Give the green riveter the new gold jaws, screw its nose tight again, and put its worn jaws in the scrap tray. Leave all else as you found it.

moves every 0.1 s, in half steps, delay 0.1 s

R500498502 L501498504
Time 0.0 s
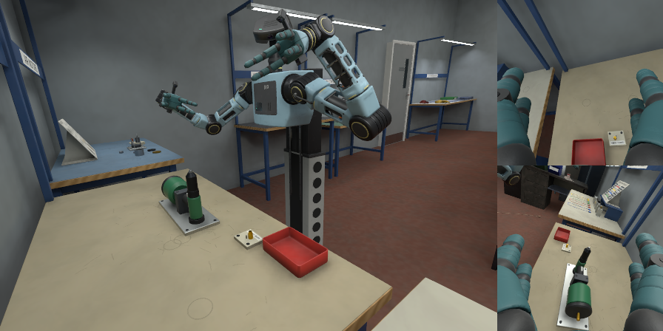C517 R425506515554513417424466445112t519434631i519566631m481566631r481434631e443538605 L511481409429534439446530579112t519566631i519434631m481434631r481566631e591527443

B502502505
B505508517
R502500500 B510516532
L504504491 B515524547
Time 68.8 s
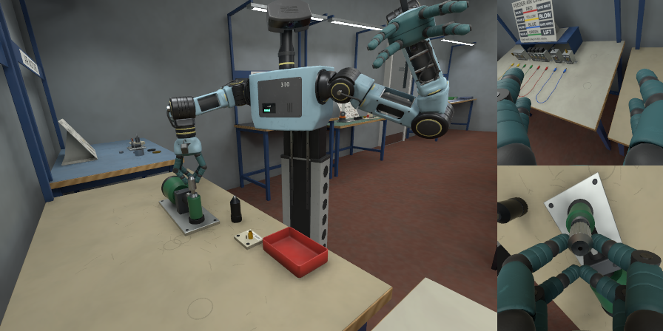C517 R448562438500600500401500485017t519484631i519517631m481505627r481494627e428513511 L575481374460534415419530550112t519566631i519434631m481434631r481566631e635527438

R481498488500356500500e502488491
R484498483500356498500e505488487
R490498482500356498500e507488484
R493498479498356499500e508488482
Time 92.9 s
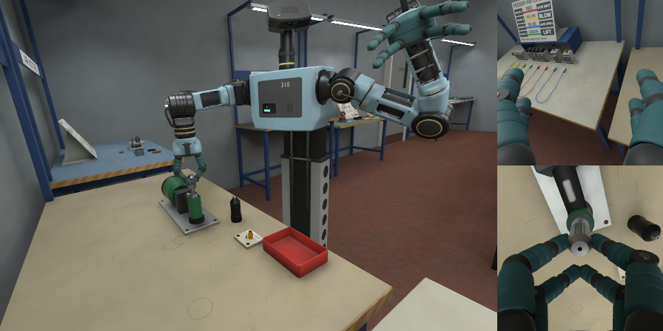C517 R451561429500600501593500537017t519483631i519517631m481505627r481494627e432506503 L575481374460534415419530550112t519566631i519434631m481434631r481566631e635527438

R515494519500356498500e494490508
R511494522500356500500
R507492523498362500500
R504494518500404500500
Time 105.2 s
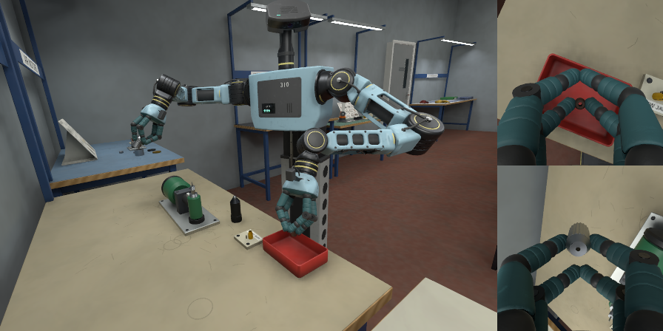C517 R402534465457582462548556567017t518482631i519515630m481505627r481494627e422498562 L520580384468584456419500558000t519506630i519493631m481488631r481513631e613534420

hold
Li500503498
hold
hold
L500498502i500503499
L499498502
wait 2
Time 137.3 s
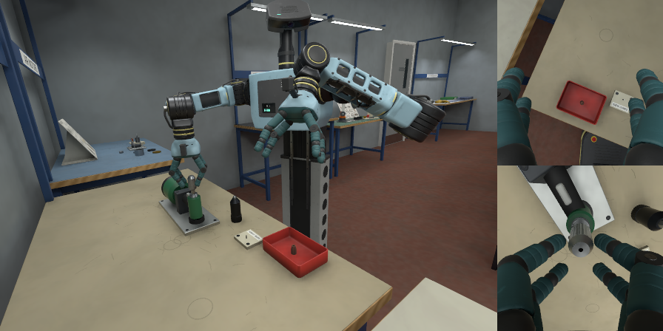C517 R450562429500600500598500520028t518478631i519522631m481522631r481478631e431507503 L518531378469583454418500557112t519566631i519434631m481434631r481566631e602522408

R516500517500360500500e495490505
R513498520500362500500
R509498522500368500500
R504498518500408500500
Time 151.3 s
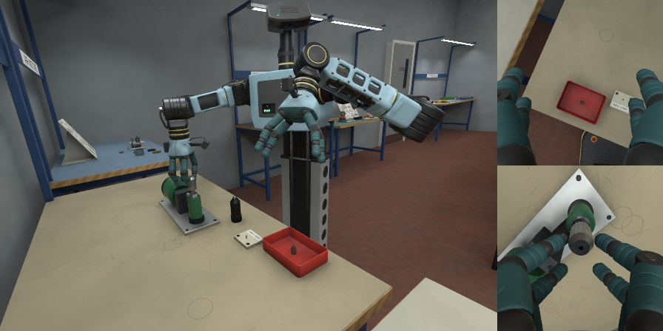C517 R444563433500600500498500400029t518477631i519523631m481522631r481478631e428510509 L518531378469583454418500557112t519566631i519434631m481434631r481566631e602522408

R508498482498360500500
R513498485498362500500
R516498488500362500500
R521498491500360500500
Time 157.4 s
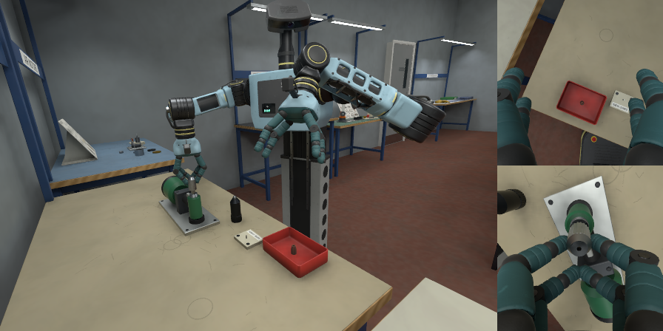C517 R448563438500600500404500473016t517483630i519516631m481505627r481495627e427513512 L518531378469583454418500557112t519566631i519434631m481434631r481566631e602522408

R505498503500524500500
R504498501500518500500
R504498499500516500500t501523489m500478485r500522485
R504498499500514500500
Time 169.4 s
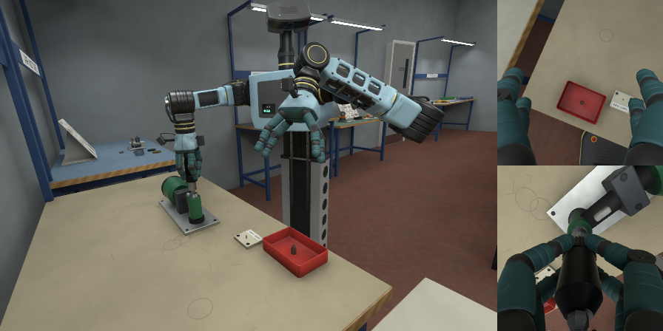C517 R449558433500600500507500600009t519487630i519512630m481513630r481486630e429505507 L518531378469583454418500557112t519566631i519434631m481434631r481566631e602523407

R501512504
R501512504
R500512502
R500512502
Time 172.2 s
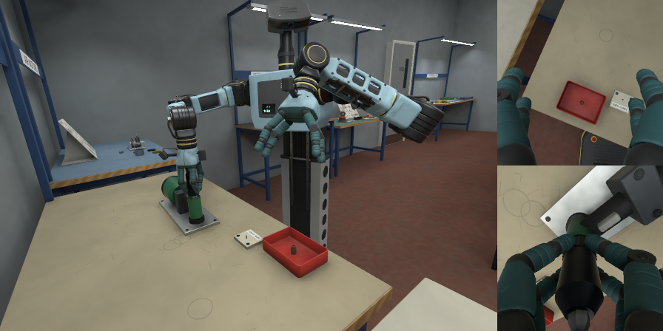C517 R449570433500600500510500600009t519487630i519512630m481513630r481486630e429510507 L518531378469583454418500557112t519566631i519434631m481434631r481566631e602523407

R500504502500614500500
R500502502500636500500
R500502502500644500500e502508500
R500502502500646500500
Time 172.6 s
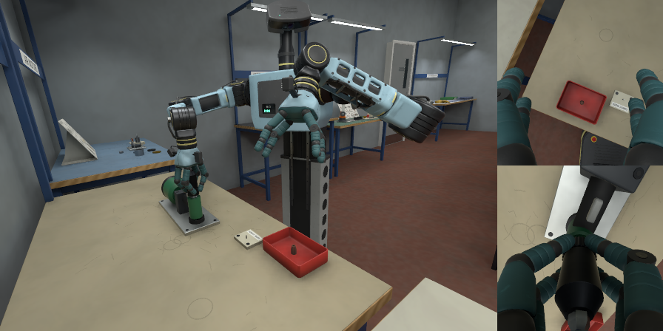C517 R449570433500600500564500577009t519487630i519512630m481513630r481486630e430512507 L518531378469583454418500557112t519566631i519434631m481434631r481566631e602523407

R500502502500646500500
R500502502500646500500
R500502502500646500500
R500502502500646500500e504510499
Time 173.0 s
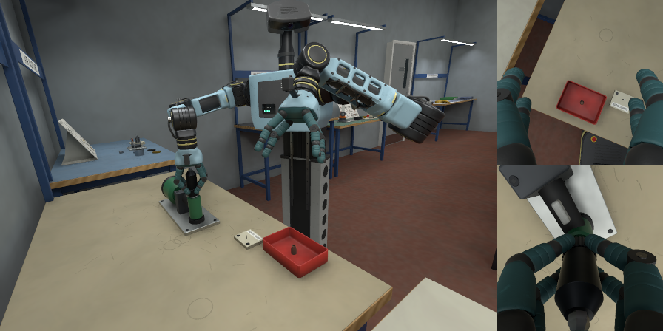C517 R449570433500600500600500500009t519487630i519512630m481513630r481486630e430513507 L518531378469583454418500557112t519566631i519434631m481434631r481566631e602523407

R501502504500646500500
R501502504500648500500
R501502504500648498500
R501502504500646498500e504514501
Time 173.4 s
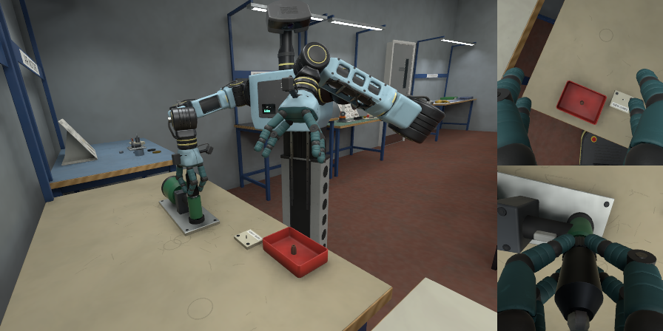C517 R449570433499600500564500423009t519487630i519512630m481513630r481486630e430515507 L518531378469583454418500557112t519566631i519434631m481434631r481566631e602523407

R501502504500646500500
R501502504500646500500
R501502504500646500500
R501502504498646500500e504514501
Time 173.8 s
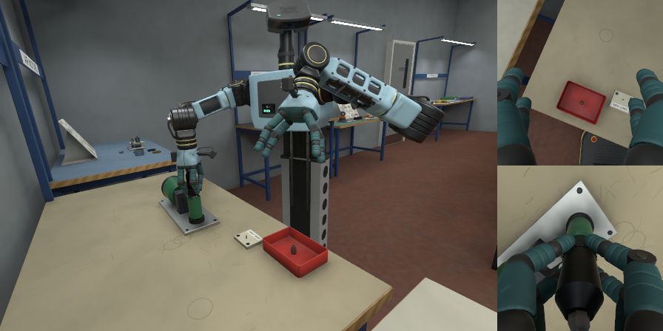C517 R449570433500600500481500402009t519487630i519512630m481513630r481486630e431518507 L518531378469583454418500557112t519566631i519434631m481434631r481566631e602523408

R501500504498646500500
R501500504498646500500
R501500504500646498500
R503500503500646498500e508518498
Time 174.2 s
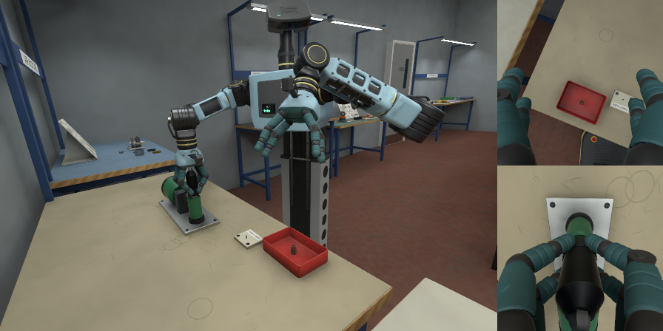C517 R449570433499600500413499451009t519487630i519512630m481513630r481486630e432521508 L518531378469583454418500557112t519566631i519434631m481434631r481566631e602523408

R503500503500646500500
R503498503500646500500
R503498503500638500500
R503498503500598500500
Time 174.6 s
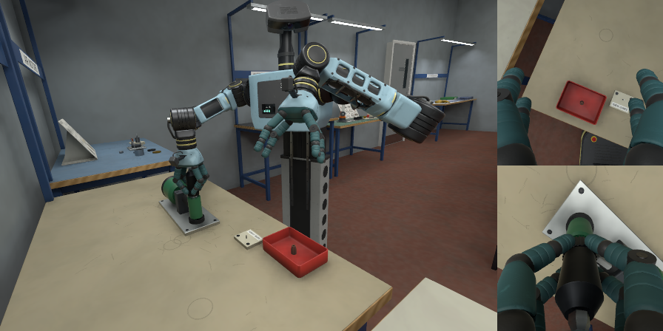C517 R449570433500600500403500526009t519487630i519512630m481513630r481486630e433524508 L518531378469583454418500557112t519566631i519434631m481434631r481566631e602523407

R503498503500552500500
hold
hold
hold
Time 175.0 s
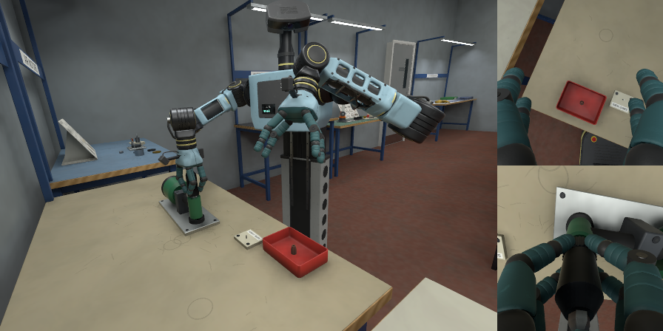C517 R449570433500600500431500572009t519487630i519512630m481513630r481486630e435526508 L518531378469583454418500557112t519566631i519434631m481434631r481566631e602523407

R501498504
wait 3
R502498501500498500500t500508497i500486494m500486494r500514495
R502500501500496500500t500503499i500494498m500494498r500506498
R502500501498494500500t500499500i500501500m500501500r500499500
R502500501498488500500t500497500i500503500m500503500r500497500
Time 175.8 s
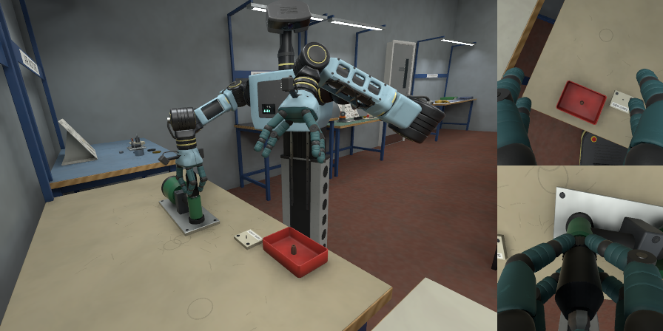C517 R449570433500600500430500572009t520487630i519513630m481513630r481486630e435526508 L518531378469583454418500557112t519566631i519434631m481434631r481566631e602523407

R500500502500470500500t499495500i500504500m500504500r500496500
R501500504500446500500t499491501i500508500m500508500r500492500
R501500504500412500500t499491501i500509500m500510501r500492501
R501500504500386500500r500495501
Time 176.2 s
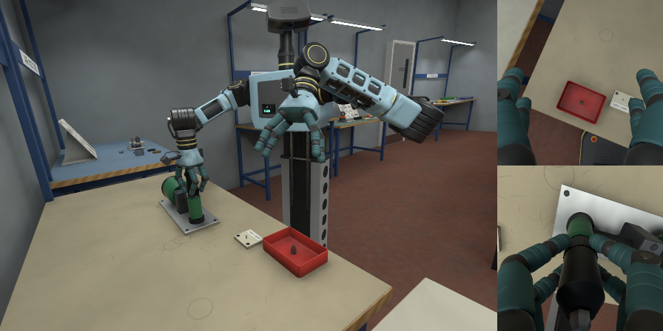C517 R449570433500600500420500559020t519482630i519518630m481518630r481481630e434526508 L518531378469583454418500557112t519566631i519434631m481434631r481566631e602523407

R500498502500370500500t500498500i500503500m500503500
R500498502500364500500e491476498
R500498502500362500500i500499500m500499500
R499498502500360500500
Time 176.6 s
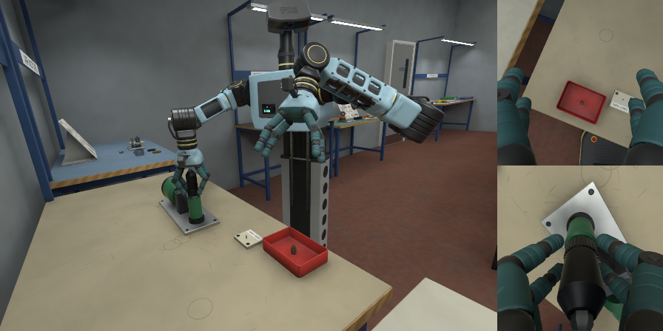C517 R449570433500600500400500490032t519476631i519524630m481524631r481476631e433523508 L518531378469583454418500557112t519566631i519434631m481434631r481566631e602523407

R499498502500360500500
R499498502500360500500
R501500504500362500500
R500500502500362500500e494482499
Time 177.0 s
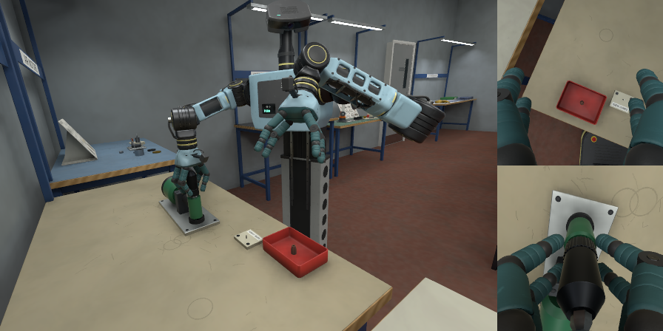C517 R449570433499600500441500419031t519476631i519524630m481524631r481476631e432520508 L518531378469583454418500557112t519566631i519434631m481434631r481566631e602523408

R500498502500362500500
R500498502500362500500
R500498502500360500500
R501500504502360500500
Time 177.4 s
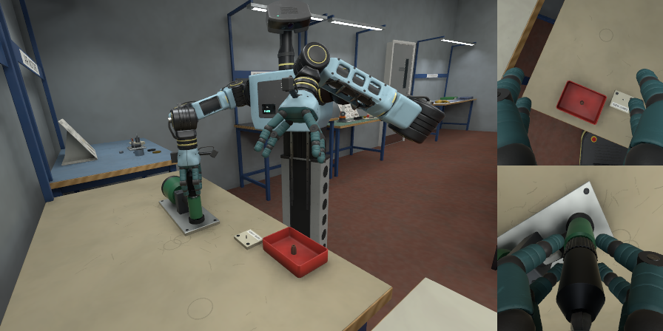C517 R449570433500600499521500402031t519476631i519523630m481524631r481476631e431517508 L518531378469583454418500557112t519566631i519434631m481434631r481566631e602523407

R501498504502360500500e499484494
R500498502500362500500
R499498502500362500500
R500500502500362500500
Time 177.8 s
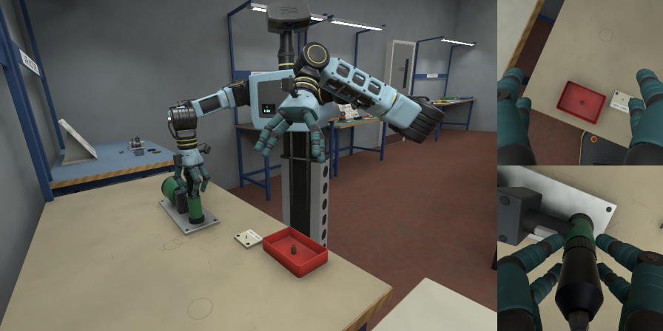C517 R449570433500600500587500451031t519476631i519523630m481523631r481476631e430515508 L518531378469583454418500557112t519566631i519434631m481434631r481566631e602523407

R499498502500362500500
R500498502500362500500e498484499
R500498502500360500500
R501500504500360500500
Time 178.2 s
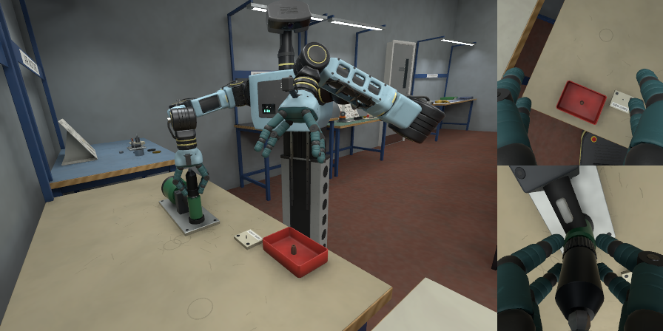C517 R449570433500600500598500522031t519476631i519523630m481523631r481476631e430513507 L518531378469583454418500557112t519566631i519434631m481434631r481566631e602523407

R500498502498362500500
R501500504498370500500
R500500502498408500500
R500500502500452500500
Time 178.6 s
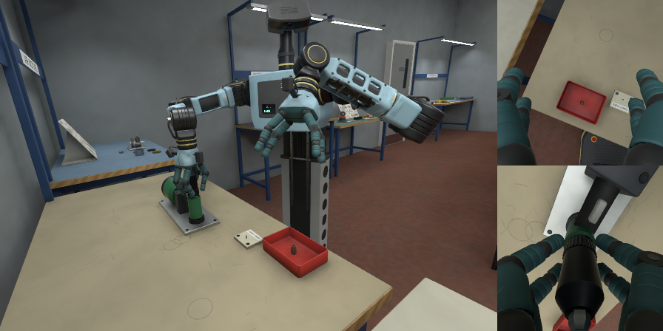C517 R449570433500600500540500592031t519476631i519523630m481523631r481476631e429512507 L518531378469583454418500557112t519566631i519434631m481434631r481566631e602523407

R500498502
hold
hold
Rt500504500i500496500m500496500r500505500
R499498504500502500500
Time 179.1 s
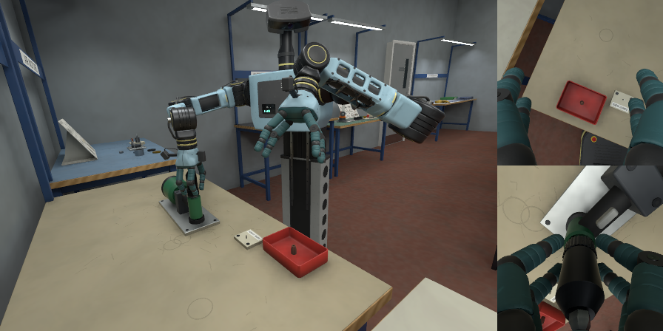C517 R449570433500600500520500598031t519476631i519523630m481523631r481476631e430511507 L518531378469583454418500557112t519566631i519434631m481434631r481566631e602523407

R500500502500504500500t500504500m500496500r500505500
R500500502t500504500i500496500m500496500r500505500
R500500502500506500500t500504500m500496500r500505500
R501498504498512500500t500504500i500497500m500496500r500505500
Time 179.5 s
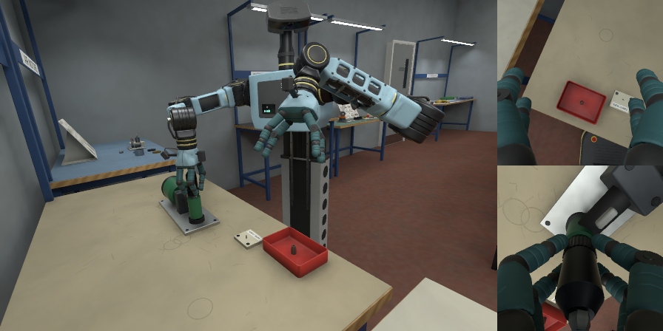C517 R449570433500600500522500598022t519481631i519519630m481519631r481482631e430512507 L518531378469583454418500557112t519566631i519434631m481434631r481566631e602523407

R501498504498528500500t500499500i500497500m500496500r500505500
R501498504500550500500i500501501m500495500r500500499e501500498
R501500504500582500500t500503499i500498499m500497499r500504498
R499500502500612500500t500508498i500491497m500492497r500511496
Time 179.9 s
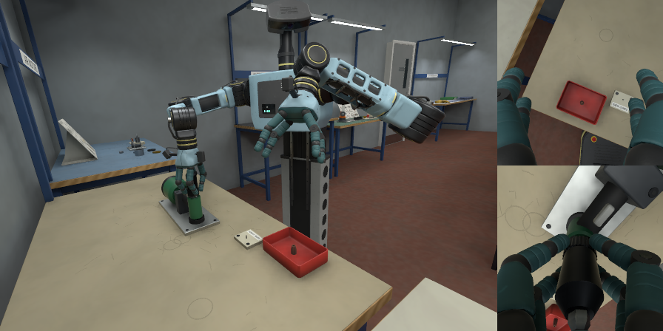C517 R449570433500600500536500593020t519481631i519517631m481515631r481485631e429512507 L518531378469583454418500557112t519566631i519434631m481434631r481566631e602523407

R499500502500630500500t500512496i500484494m500486494r500517493e502506500
R499498504500638500500t500513495i500482493m500484492r500518492
R499498504500640500500m500485493
R499498506500640500500
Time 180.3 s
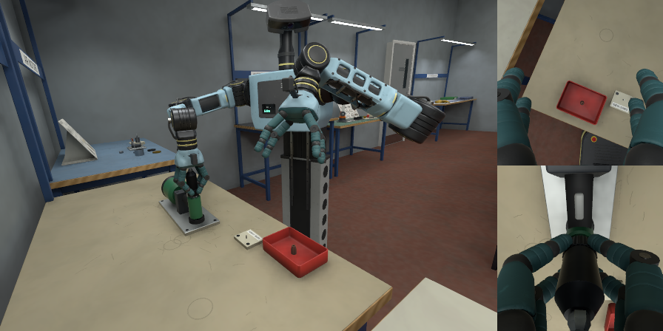C517 R449570433500600500589500546014t519485630i519515630m481511630r481489630e430513507 L518531378469583454418500557112t519566631i519434631m481434631r481566631e602523407

R499498506500640500500
R501498506500640498500e502506500
R501498506500640498500
R501498506500640500500
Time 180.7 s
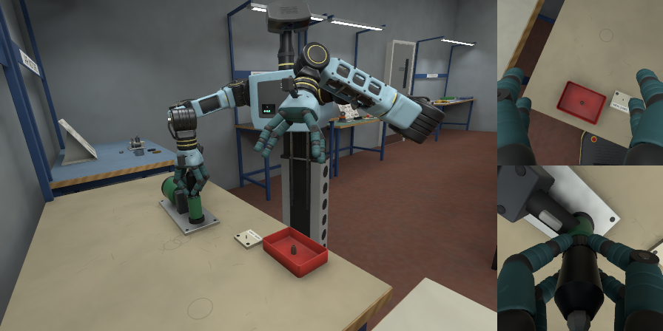C517 R449570433499600500597501474013t519485630i519515630m481511630r481489630e430515507 L518531378469583454418500557112t519566631i519434631m481434631r481566631e602523407

R501498506500640500500
R503498505500640500500
R503498505500638500500
R503498505500638500500e504512501
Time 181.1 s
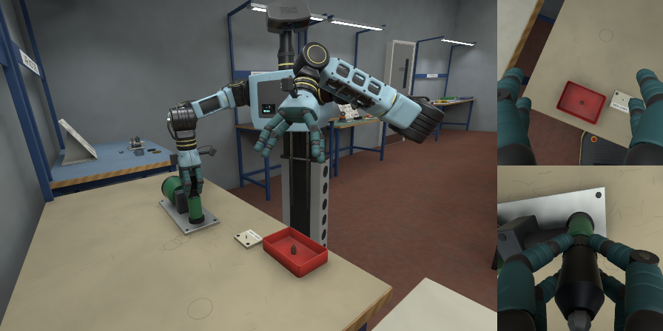C517 R449571433500600500544500410013t519485630i519515630m481511630r481489630e431517508 L518531378469583454418500557112t519566631i519434631m481434631r481566631e602523407

R505498503498640500500
R505498503498640500500
R505498503498640500500
R504498501500638500500e508514498
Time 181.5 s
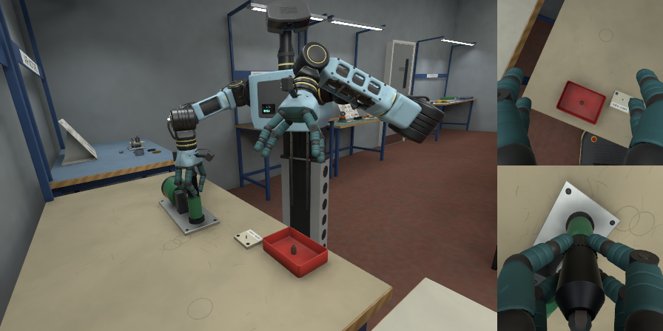C517 R449571433500600500453500412013t519486630i519515630m481511630r481489630e431519508 L518531379469583454418500557112t519566631i519434631m481434631r481566631e602523407

R504498501500638498500
R502498501500640500500t499510496i500482492
R502498501500640500500
R502498500500640500500e508516498
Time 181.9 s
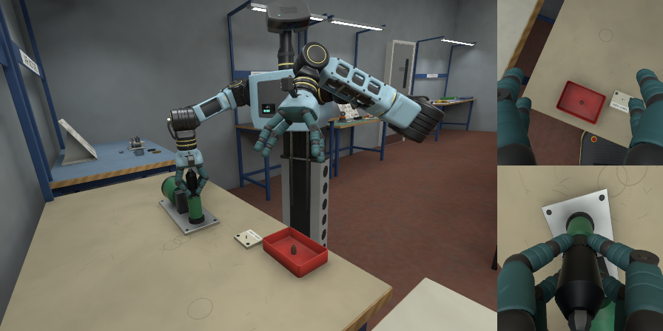C517 R449571433500600500403500476013t519485630i519515630m481511630r481489630e433522508 L518531379469583454418500557112t519566631i519434631m481434631r481566631e602523408

R502498500498640500500
R502498500498632500500
R500498500500592500500
R500498500500548500500
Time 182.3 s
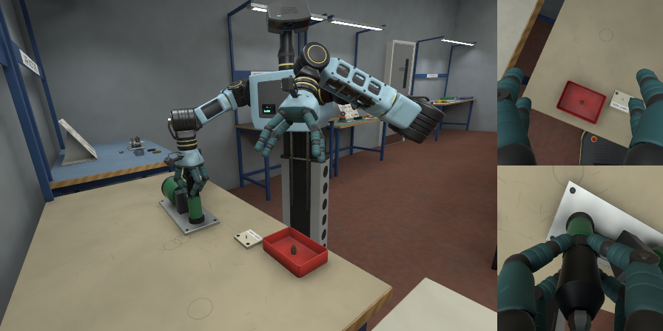C517 R449571433500600500417500556013t519485630i519515630m481511630r481489630e434526508 L518531379469583454418500557112t519566631i519434631m481434631r481566631e602523407

hold
hold
hold
R500496500500498500500t499508497i500487494m500490495r500511495
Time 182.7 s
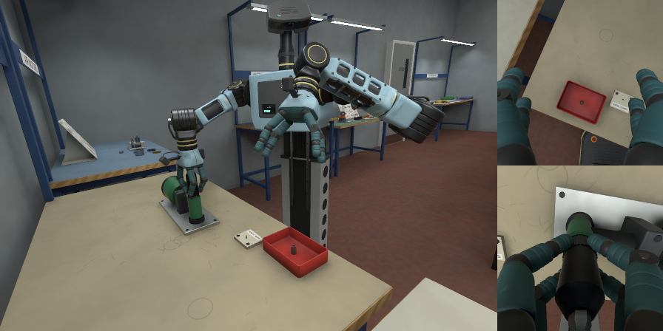C517 R449571433500600500431500573013t519485630i519515630m481511630r481489630e435527508 L518531378469583454418500557112t519566631i519434631m481434631r481566631e602523407

R500496500500496500500t500503499i500495498m500496498r500504498
R500498500500492500500t500499500i500501500m500501500r500499500
R499498502498486500500t500497500i500503500m500503500r500497500
R499498502498468500500t500495500i500504500m500504500r500495500
R499498502500446500500t500492500i500506500m500510500r500489500
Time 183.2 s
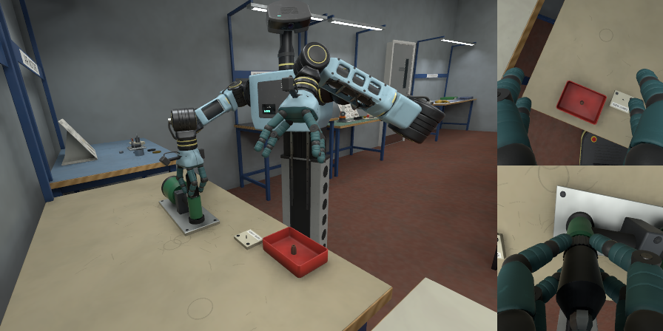C517 R449571433500600500429500570018t519484630i519518631m481514630r481487630e435527508 L518531378469583454418500557112t519566631i519434631m481434631r481566631e602523407

R500498500500412500500t499491501m500511501r500488501
R500498502500386500500t499496501m500507501e491478498
R500498502500368500500t500500501m500502501r500497501
R501498504500362500500
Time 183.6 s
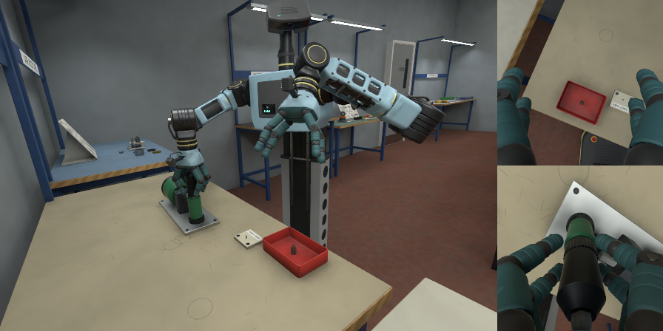C517 R449571433500600500405500531032t519475631i519523631m481523631r481476631e434525508 L518531378469583454418500557112t519566631i519434631m481434631r481566631e602523407

R501500504500362500500t500501500r500501500
R499498502500362500500
R499500502500362500500e493480497
R499498502500360500500r500501500
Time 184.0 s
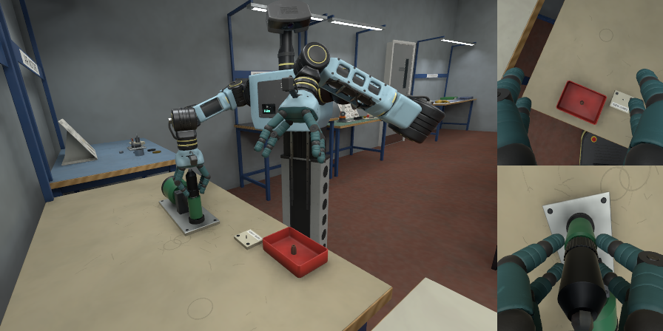C517 R449570433499600500408499460031t519476631i519524631m481523631r481476631e432522508 L518531378469583454418500557112t519566631i519434631m481434631r481566631e602523407

R500498502500360500500
R501498504500360500500
R500498502500362500500
R500500502502362500500
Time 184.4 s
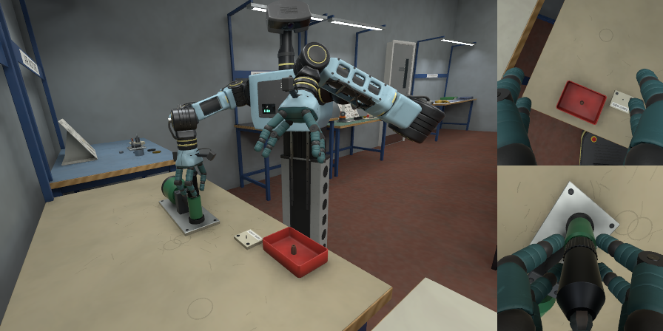C517 R449570433499600499480499402031t519477631i519524631m481523631r481476631e431518508 L518531378469583454418500557112t519566631i519434631m481434631r481566631e602523407

R500500502502362500500e498482492
R500498502500362500500
R501498504500362500500
R500498502500360500500
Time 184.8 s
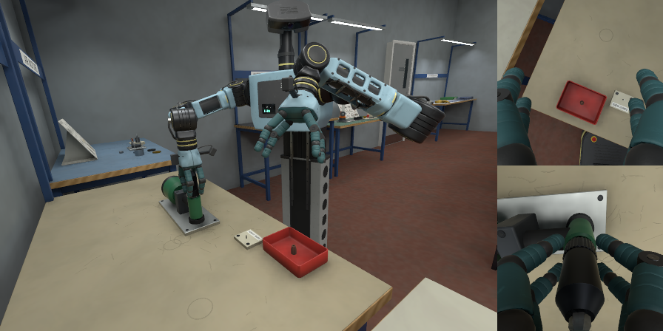C517 R449571433500600500559500419031t519477631i519524631m481523631r481477631e430516508 L518531378469583454418500557112t519566631i519434631m481434631r481566631e602523407

R501500504500360500500
R500498502500360500500
R499498502500362500500e499484494
R499498502500362502500
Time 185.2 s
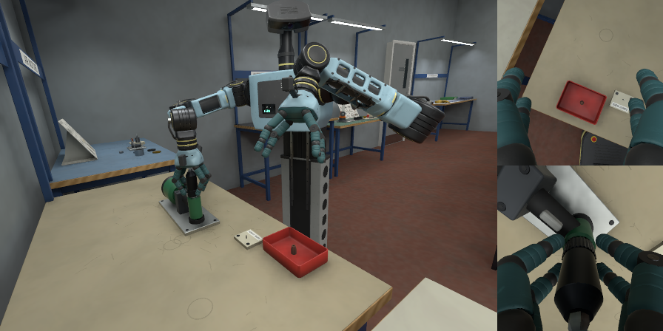C517 R449571433500600500600500491031t519477631i519524631m481523631r481477631e430515508 L518531378469583454418500557112t519566631i519434631m481434631r481566631e602523407

R500498502500362500500
R501500504500362500500
R500498502498362500500
R501500504498368500500
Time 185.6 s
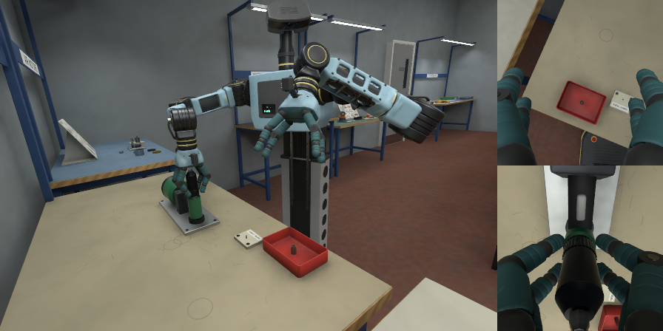C517 R449570433500600500573500568031t519477631i519524631m481523631r481477631e430512507 L518531378469583454418500557112t519566631i519434631m481434631r481566631e602523407

R501498504500406500500e500490498
R501500504500452500500
R500498502
hold
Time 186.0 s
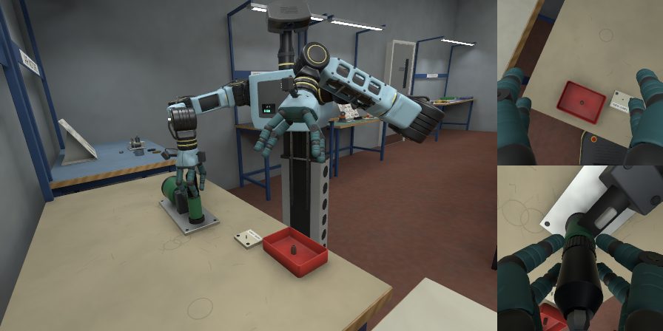C517 R449570433500600500521500598031t519477631i519524631m481523631r481477631e429511507 L518531378469583454418500557112t519566631i519434631m481434631r481566631e602523407

hold
Rt500505500i500496501m500495500r500505500
R500500502500502500500
R500500502500504500500t500505500i500496500m500495500r500506500
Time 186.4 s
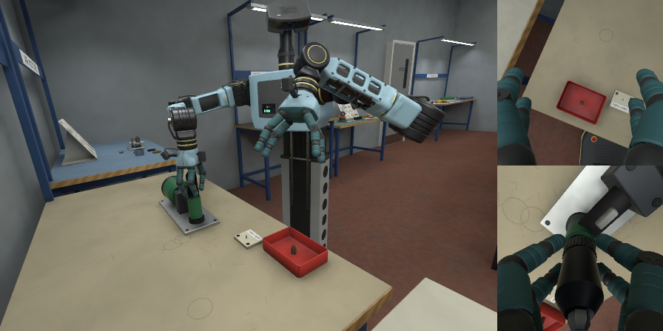C517 R449570433500600500520500598027t519479631i519522631m481521631r481479631e429511507 L518531378469583454418500557112t519566631i519434631m481434631r481566631e602523408

R500500502500504500500t500505500i500494500m500495500r500506500
R499498502500506500500t500505500i500494500m500495500r500506500
R501498504500512500500t500499500i500495500m500495500r500506500
R501498504500528500500t500499500i500499500m500495500r500501500
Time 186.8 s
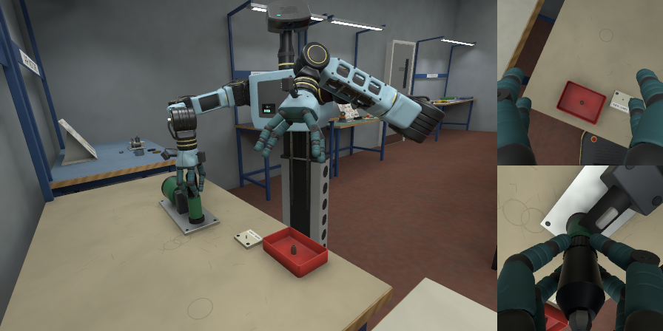C517 R449570433500600500523500597017t519484631i519517632m481516631r481484632e430511507 L518531378469583454418500557112t519566631i519434631m481434631r481566631e602523408

R501500504500548500500t500506498i500493497m500494497r500507497
R499500502500582500500t500512496i500487495m500489495r500514494
R499500502500612500500i500487495m500488495r500514494
R499498504500632500500t500510496i500486495m500488495r500514494e501504498
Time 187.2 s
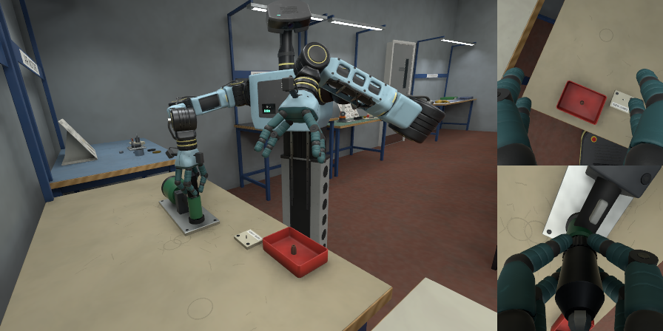C517 R449571433500600500555500584014t519485631i519515631m481513631r481487631e430512507 L518531378469583454418500557112t519566631i519434631m481434631r481566631e602523408

R501498504500638500500t500510496i500484493m500486494r500515493
R501498504500640500500t500512495i500483492m500484493r500517492
R501498504500640500500i500482492m500483492r500518491
R501498504500640500500
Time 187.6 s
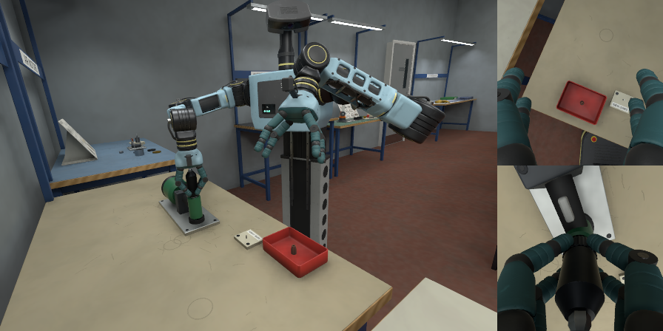C517 R449571433500600500599500516012t519486630i519514631m481512630r481487631e430513507 L518531378469583454418500557112t519566631i519434631m481434631r481566631e602523407

R501498506500640500500
R501498506500640500500e502508500
R501498506500638500500
R501498506500638500500
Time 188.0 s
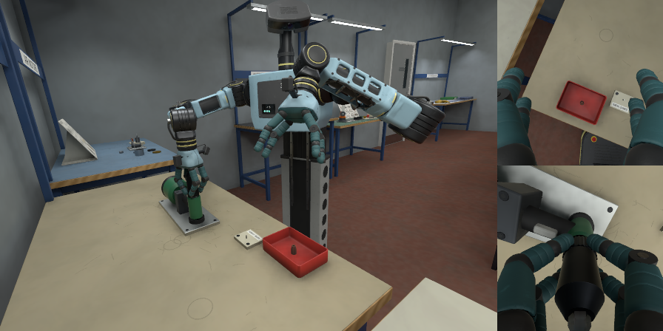C517 R449571433500600500577500437012t519486630i519514631m481512630r481487630e430515507 L518531378469583454418500557112t519566631i519434631m481434631r481566631e602523407

R503498505500640500500
R503498505498640500500
R503498503498640500500e504510499
R503498503500640500500
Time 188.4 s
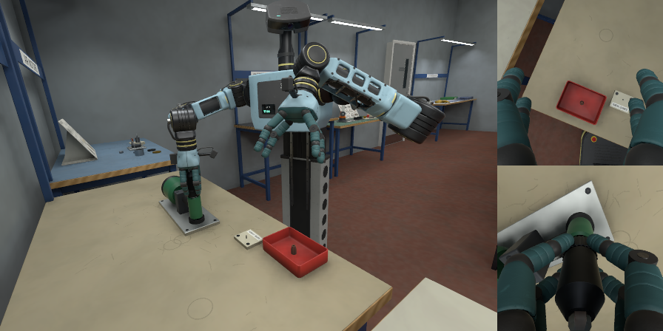C517 R449571433500600500504500400012t519486630i519515631m481512630r481488630e431518508 L518531378469583454418500557112t519566631i519434631m481434631r481566631e602523407

R503496503500640500500
R503498503500640500500
R503498503498638500500
R502498501498638500500
